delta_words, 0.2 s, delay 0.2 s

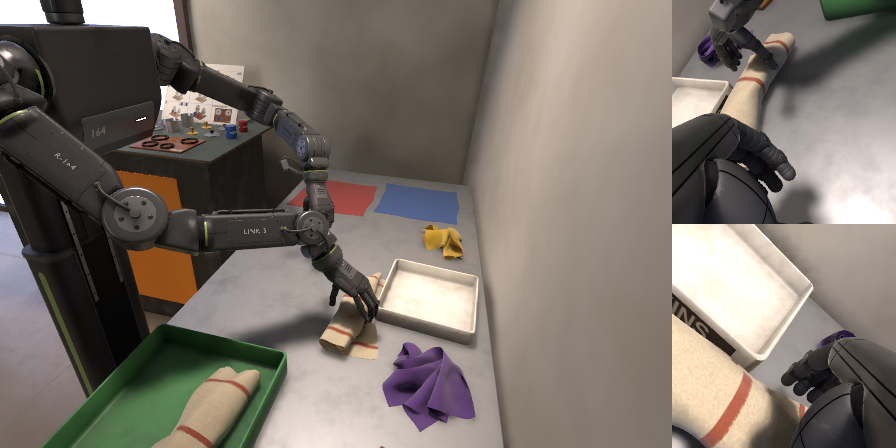R 48 532 617, 0 100 0, 94 0 -34, 74, tips 12 -4 104, 17 82 105, 3 83 105, -10 84 102, -23 81 89. L -57 471 850, -25 97 7, -48 -19 85, 33, tips 13 -16 104, 18 -62 105, 3 -62 105, -11 -62 102, -23 -64 91. Base. Camera 1383, 1 48 88, 100 -3 0

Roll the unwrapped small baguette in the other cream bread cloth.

R down 23 tipaway 0 close 1t500500500i500500500m500500500r500500500l500502499 L right 0t500500500m500500500r501500500l500500500 B500500500
